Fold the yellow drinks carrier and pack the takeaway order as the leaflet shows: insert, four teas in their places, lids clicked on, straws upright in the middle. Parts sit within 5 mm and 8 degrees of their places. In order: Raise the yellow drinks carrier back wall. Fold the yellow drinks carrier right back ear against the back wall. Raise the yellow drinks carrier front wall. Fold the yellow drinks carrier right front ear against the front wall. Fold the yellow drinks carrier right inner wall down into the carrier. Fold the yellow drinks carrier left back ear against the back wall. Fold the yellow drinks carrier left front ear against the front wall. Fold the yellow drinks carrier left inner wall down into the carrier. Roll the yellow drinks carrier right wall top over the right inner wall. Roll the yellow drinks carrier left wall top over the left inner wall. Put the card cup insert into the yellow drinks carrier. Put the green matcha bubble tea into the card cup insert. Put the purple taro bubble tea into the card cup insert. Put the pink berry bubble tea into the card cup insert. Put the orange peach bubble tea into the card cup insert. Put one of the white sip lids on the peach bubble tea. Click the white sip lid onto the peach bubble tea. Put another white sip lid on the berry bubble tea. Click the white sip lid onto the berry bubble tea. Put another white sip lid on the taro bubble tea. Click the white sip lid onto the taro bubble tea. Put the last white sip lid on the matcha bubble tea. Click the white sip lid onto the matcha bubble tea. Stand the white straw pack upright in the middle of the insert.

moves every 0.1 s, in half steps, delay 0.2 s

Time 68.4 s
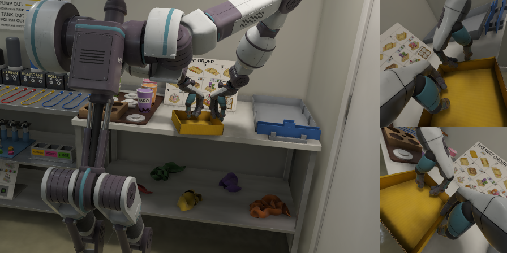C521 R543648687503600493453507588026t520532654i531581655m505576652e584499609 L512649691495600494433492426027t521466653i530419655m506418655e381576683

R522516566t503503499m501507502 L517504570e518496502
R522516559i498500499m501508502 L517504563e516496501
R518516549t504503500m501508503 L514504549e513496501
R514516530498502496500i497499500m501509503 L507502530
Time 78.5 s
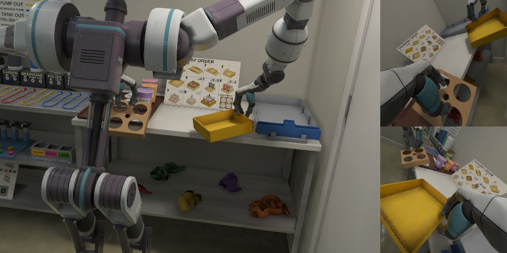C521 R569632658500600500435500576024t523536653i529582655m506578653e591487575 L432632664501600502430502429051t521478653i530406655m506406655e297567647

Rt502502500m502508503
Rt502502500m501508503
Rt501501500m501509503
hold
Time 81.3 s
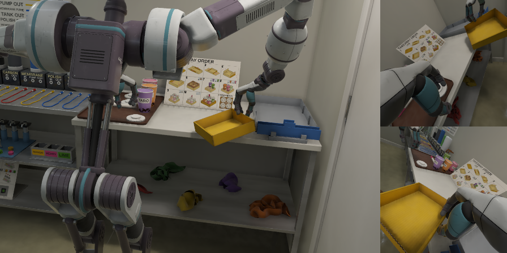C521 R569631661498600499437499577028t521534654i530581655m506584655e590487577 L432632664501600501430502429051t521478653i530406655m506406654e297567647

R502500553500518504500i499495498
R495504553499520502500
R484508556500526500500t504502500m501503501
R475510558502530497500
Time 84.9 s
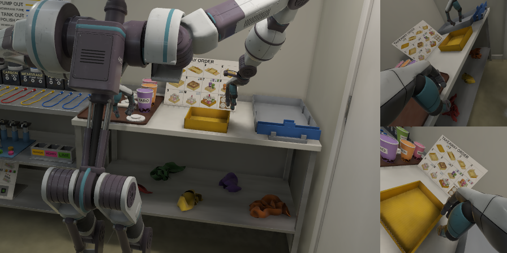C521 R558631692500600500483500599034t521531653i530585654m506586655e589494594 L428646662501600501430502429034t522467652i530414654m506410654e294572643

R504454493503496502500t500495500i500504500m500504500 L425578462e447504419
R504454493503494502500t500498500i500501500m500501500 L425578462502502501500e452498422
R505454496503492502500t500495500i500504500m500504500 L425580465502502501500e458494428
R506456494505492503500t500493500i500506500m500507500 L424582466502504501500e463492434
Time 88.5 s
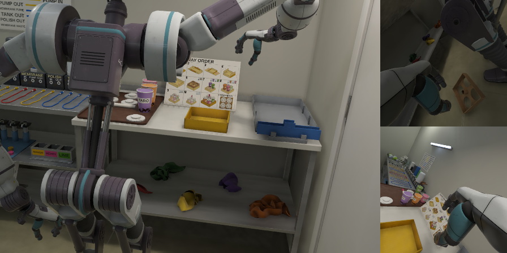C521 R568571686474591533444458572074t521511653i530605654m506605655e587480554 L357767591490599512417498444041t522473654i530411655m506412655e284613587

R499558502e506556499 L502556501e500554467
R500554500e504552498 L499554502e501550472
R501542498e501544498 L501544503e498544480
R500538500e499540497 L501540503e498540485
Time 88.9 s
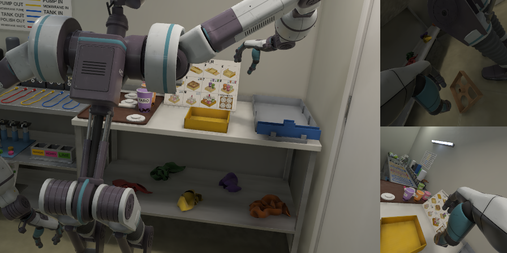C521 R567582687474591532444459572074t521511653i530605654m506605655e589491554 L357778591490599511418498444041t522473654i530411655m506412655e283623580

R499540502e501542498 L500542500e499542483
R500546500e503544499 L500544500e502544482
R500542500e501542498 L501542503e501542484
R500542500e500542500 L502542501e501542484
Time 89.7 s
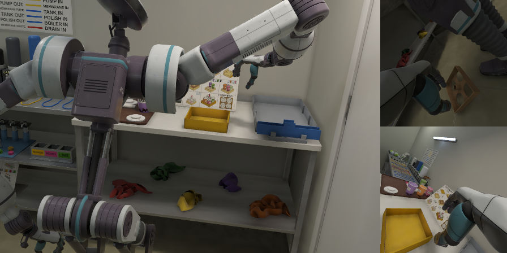C521 R568600686474591532444459572074t521511653i530605654m506605655e589509554 L357796591490599511418498443041t522473654i530411655m506412655e284641573

R500544500502500501500e501544498 L502546501e503546483
R500544500e501544498 L501546503e505544482
R500544500e501544498 L501544503e505544482
R500540500e499542497 L499540502e503540481
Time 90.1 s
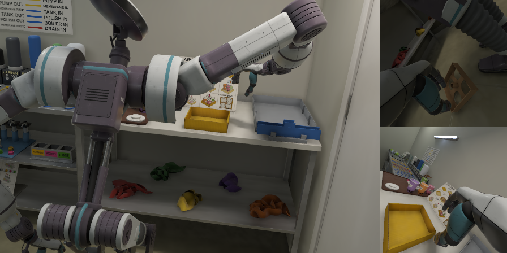C521 R568609686474591533445458572074t521511653i530605654m506605655e589518554 L357805591490599511418498443041t522473654i530411655m506412655e284650569

R500532500e495536497 L500534504503502499500e500536481
R498520499e495526497 L501524503e498528480
L501512503e500514481
L501504503e501504487
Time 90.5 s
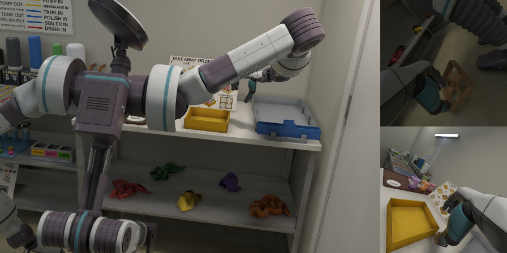C521 R568616686474591533445458572074t521511653i530605654m506605655e589527554 L357813592490599512417499444041t522473654i530411655m506412655e284658566

hold
R500504500500500500500
hold
Lt500497500i500501500m500502500
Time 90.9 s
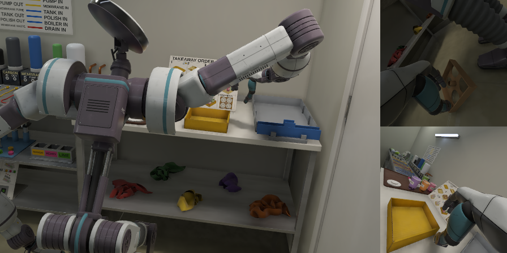C521 R567616686474591533445458572074t521511653i530605654m506605655e589528553 L357814593491599513417499444041t522473654i530411655m506412655e284660563

L498526503t500496499m500501500
L496556507500498500500t500491498i500504499m500503499
L494578510t500496500i500502500m500502500
L494580510i500504500m500505500
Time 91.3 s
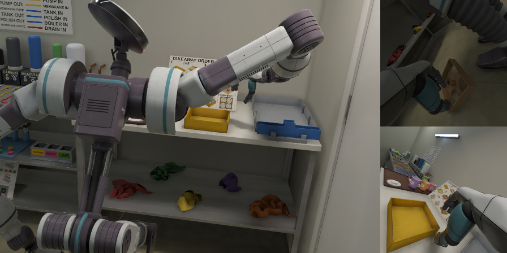C521 R567617686474591533445458572074t521511653i530605654m506605655e589528553 L357817593491599513417499444036t522470653i530412655m506413655e285661563

L494574506i500503500
L500566500t500494498i500504499m500502499
L502560497t500499500i500500501m500501500
L504556493t500501500i500500501
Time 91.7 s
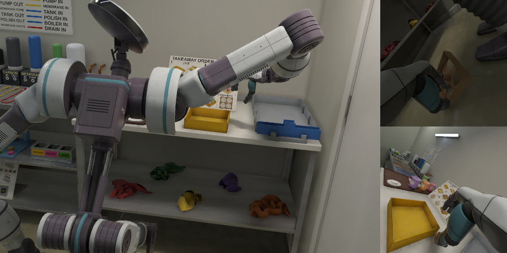C521 R567617686474591533445458572074t521511653i530605654m506605655e589528553 L356833595491599513418500443029t522467654i530417654m506418655e294672565

L503546492
L504534493
L502520497
L501508498500500500500
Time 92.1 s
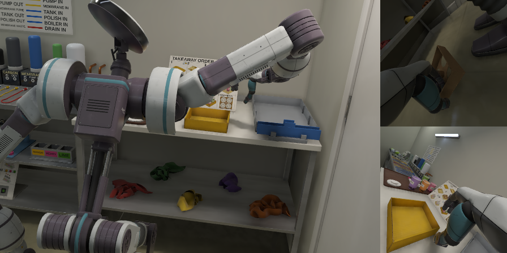C521 R567617686474591533445458572074t521511653i530605654m506605655e589528553 L357843593491599513418500443028t522466653i530417655m506418655e301681569

hold
Lt500499500i500503499m500501500
Lt500496500i500506500m500505500
Lt500495500i500506500
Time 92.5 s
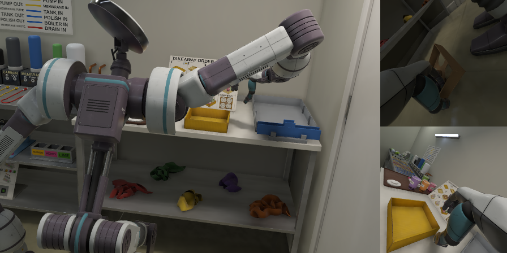C521 R567617686474591533445458572074t521511653i530605654m506605655e589528553 L357845593491599513418500443028t522466653i530417655m506418655e303683569

Li500505500m500505500
Lt500496500i500506500m500505500
Lt500496500i500506500m500505500
Lt500496500i500506500m500505500
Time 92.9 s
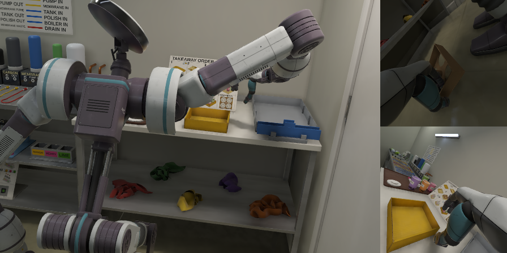C521 R567617686474591533445458572074t521511653i530605654m506605655e589528553 L357845593491599513418500443018t522462653i530423655m506423655e303683569

Lt500496500i500507500m500505500
Lt499496500i500506500m500505500
Lt499496500i500505500m500505500
Lt500495500i500503499m500505500
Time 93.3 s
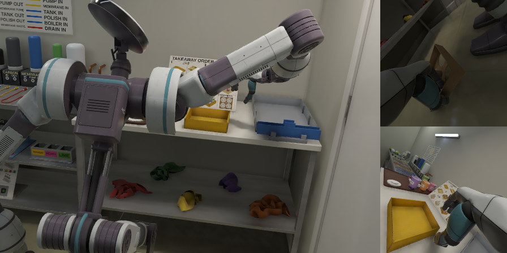C521 R567617686474591533445458572074t521511653i530605654m506605655e589528553 L357845593491599513418500443006t522457653i530432655m506430655e303683569

Lt500496499i500505498m500501499
Lt502480492i499515493m500505496
Lt505465484i499525488m501510494
Lt506459479i499529485m501513493
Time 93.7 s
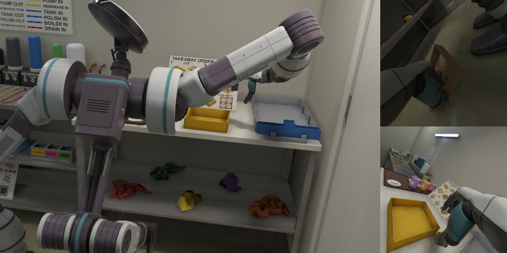C521 R567617686474591533445458572074t521511653i530605654m506605655e589528553 L357845593491599513418500443000t521455653i530435655m506434654e303683569

Lm501512494
Lt506460479i499529485m500512494
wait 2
L492488509
L483472515
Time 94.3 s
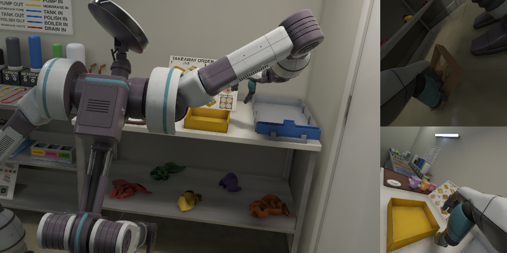C521 R567617686474591533445458572074t521511653i530605654m506605655e589528553 L357845593491599513418500443000t521452652i530436654m506435653e303683569

L476462523
L476458520
L473442528
L470424528
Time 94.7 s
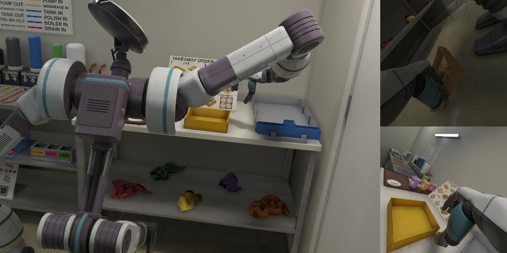C521 R567617686474591533445458572074t521511653i530605654m506605655e589528553 L355840595491599513418499443000t521452652i530436654m506435654e299679570

L469412530
L468408532
L468406532
L469412530
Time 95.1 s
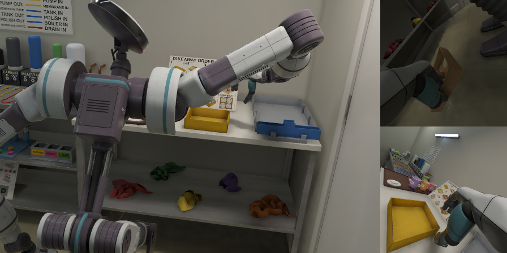C521 R567617686474591533445458572074t521511653i530605654m506605655e589528553 L349826601490599513418499443000t521452652i530436654m506435654e288666571

L481444519
L493480507
hold
L499500502
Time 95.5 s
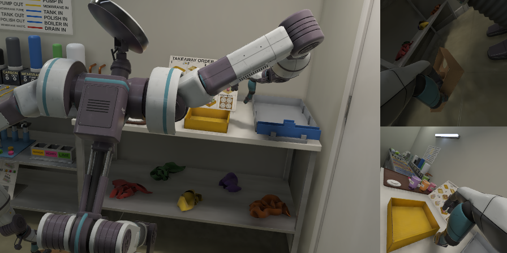C521 R567617686474591533445458572074t521511653i530605654m506605655e589528553 L343809607490599513418499443000t521452652i530436654m506435654e279652573

R500498500
R500492500e501494498 L499494502e501494491
R500482500e502486497 L502484501e502486489
R501470498e503476495 L501472503e502474489
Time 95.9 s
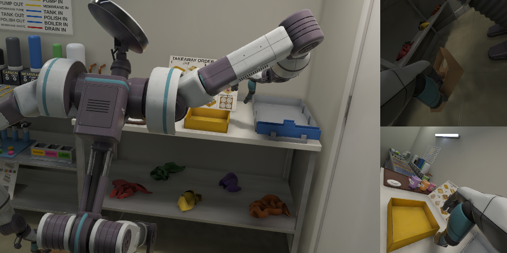C521 R567617686474591533445458572074t521511653i530605654m506605655e589528553 L343809607491599513418499443000t521452652i530436654m506435654e279651574

R501460498501500498500e502466494 L501462503e501464491
R500450500e499458494 L499452502e498456492
R500442500e496452495 L499444502e494448491
R500444500e498454496 L501446503e494450494
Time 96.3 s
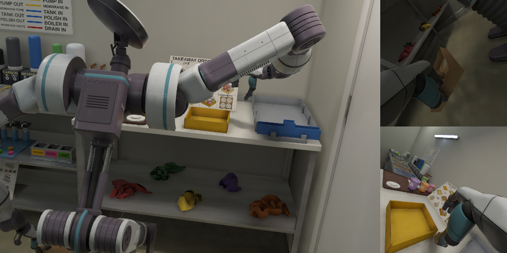C521 R568611686474591534444458572074t521511653i530605654m506605655e589524552 L343804608491599513418500443000t521452652i530436654m506435654e279647572

R500452500e499458497 L502452501e497456493
R500458500e501462498 L502456501503500499500e499460494
R502460501e501464498 L502458501e499460494
R502456501502500501500e499462497 L500458500e499460494
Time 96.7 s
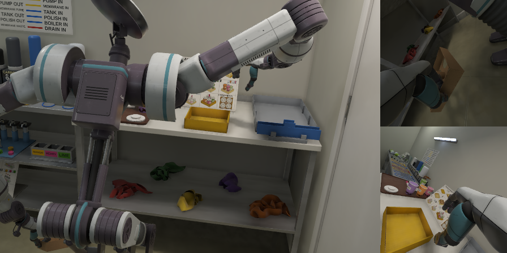C521 R567600686474591534444458571074t521511653i530605654m506605655e589515551 L343793608491599513418500443000t521452652i530436654m506435654e278637570

R500458500e501462498 L500460500e499460494
R498456499e499460497 L500456500t507461480m501513493e499458494
R500458500e502462497 L502458501e500460496
R500458500e501460498 L499456502e499458494
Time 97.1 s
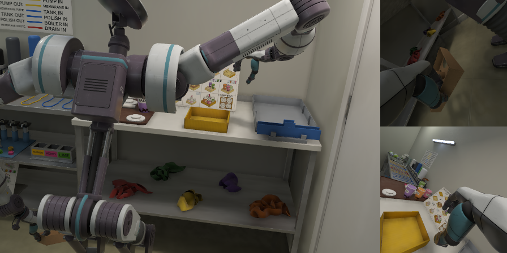C521 R568591686474590534444457571074t521511653i530605654m506605655e589507551 L343784608491599514418500443000t521452652i530436654m506435654e278628569

R500456500e501460498 L500456500e499458494
R500456500e500460496 L500456500e499458494
R500458500e502462497 L502458501e500460496
R500458500e502460497 L500458500e502460494
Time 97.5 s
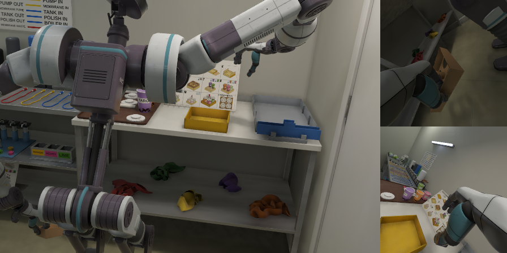C521 R567582686474590534444457571074t521511653i530605654m506605655e589499550 L343775609491599514418500443000t521452652i530436654m505435654e277620568

R502456501e502458497 L501456498e501458491
R500456500e504458498 L501456498e501458491
R500460500e506460499 L499458497e502458489
R500468500e507464500 L499466494e506464490
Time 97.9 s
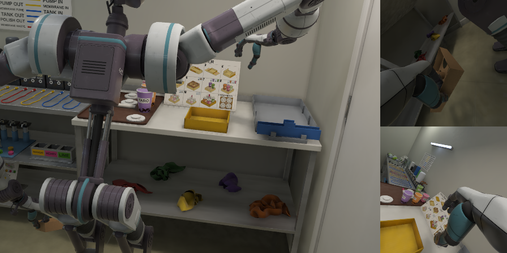C521 R568573686474590534444457571074t521511653i530605654m506605655e589491550 L343766609491599514418500443000t521452652i530436654m505435654e277611566

R500482500498500499500e508476503 L499478494497500501500e505474492
R502496501e505488503 L500490493e503488492
hold
hold
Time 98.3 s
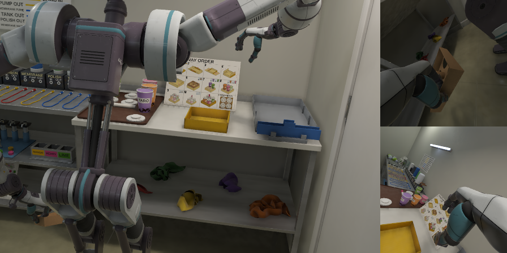C521 R567566686474590534444457571074t521511653i530605654m506605655e591484550 L343759608491599514418500443000t521452652i530436654m505435654e278604564

R498494499
hold
L499496502
L497468512490498496500
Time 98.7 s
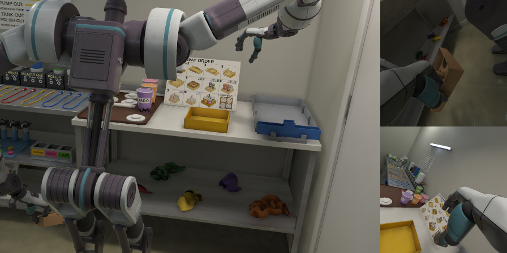C521 R568567686474591533444458572074t521511653i530605654m506605655e591483550 L343759607491599513418499443000t521452652i530436654m505435654e278604564

L496426526475496491500
L494396539465494488500
L497388538462494485500
L497388538460494484500m502514492
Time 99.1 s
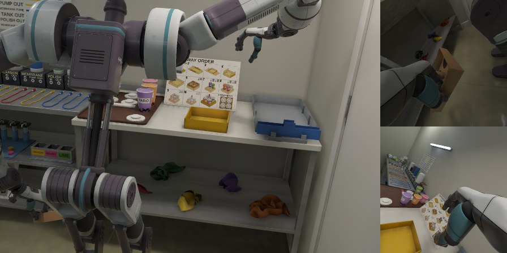C521 R567567686474591534444458571074t521511653i530605654m506605655e591483550 L342753609493600505418497442000t521452652i530436654m505435654e275598567

L498388537460494484500
L499390535460494484500
L498392537463494484500
L501394536463494484500
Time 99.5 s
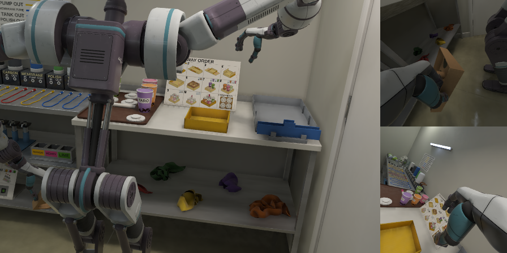C521 R568567686474591533444458572074t521511653i530605654m506605655e591483550 L341731615503598479420490440000t522452652i530436654m509435654e269579579

L507398533462494481500
L515402528463496479500
L520406524466496479500
L528410520468496480500
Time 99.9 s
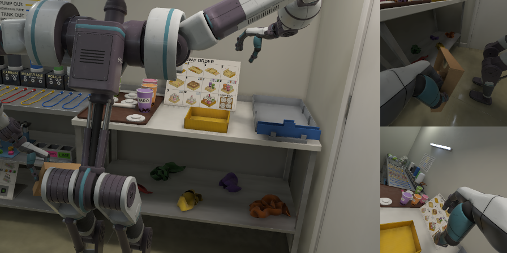C521 R568567686474591534444458571074t521511653i530605654m506605655e591483550 L342709621515589456421484441000t522452652i530436654m510435654e266566584

L535414515469494478500
L545416512471494475500
L553420510472494473500
L561426505473496471500
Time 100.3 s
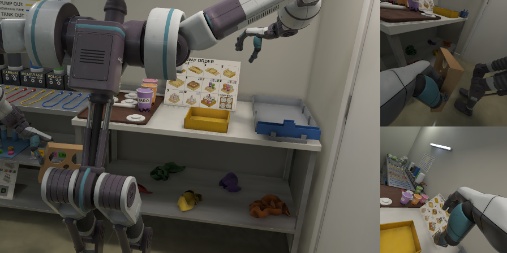C521 R568567686474591534444458571074t521511653i530605654m506605655e591483550 L348690624528574439421482442000t522452652i530436654m510435654e266562586

L568430501476496471500
L576432496477494469500
L585434492478494467500
L591438491481494467500
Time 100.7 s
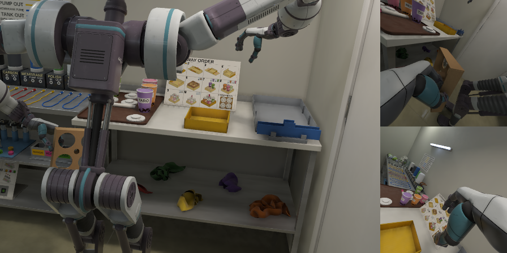C521 R568567686474591534444458571074t521511653i530605654m506605655e591483550 L361674625542556429419487442000t522452652i530436654m510435654e266564587

L594442490482494465500
L595442489482492465500
L595442489482492465500
L595442489483492468500t507461480
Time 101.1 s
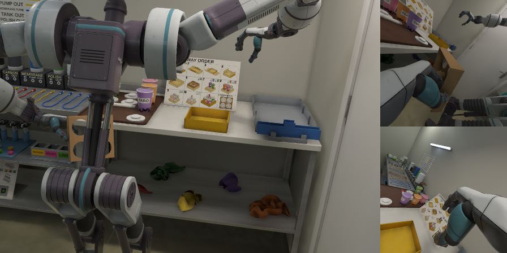C521 R568567686474591534444458571074t521511653i530605654m506605655e591483550 L379660623555535424420498440000t522452652i530436654m510435654e268572586

L594444493484492469500
L594446498484490469500e527580484
L592448504484488469500e532586480
L592450508483486470500
